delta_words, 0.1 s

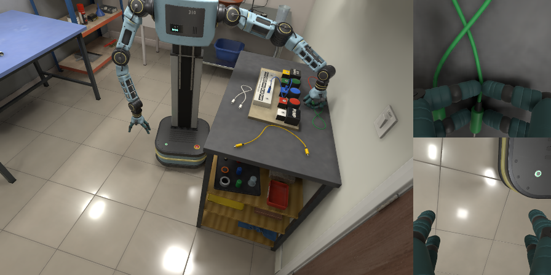R -364 1163 1160, 0 100 0, 100 0 -4, 112, tips 19 -66 131, 19 66 131, -19 66 131, -19 -66 131. L 678 770 1034, 9 100 -1, -99 9 12, 0, tips 19 7 109, 19 -9 109, -19 -20 109, -19 8 108. Base. Camera 1612, 7 72 69, 100 -9 0

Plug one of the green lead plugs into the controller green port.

R right 0 tipaway 0t500500500i500500500m500500500r500500500 L down 3 tipaway 0t500500501i500501499m500500500r500500501 B500500500
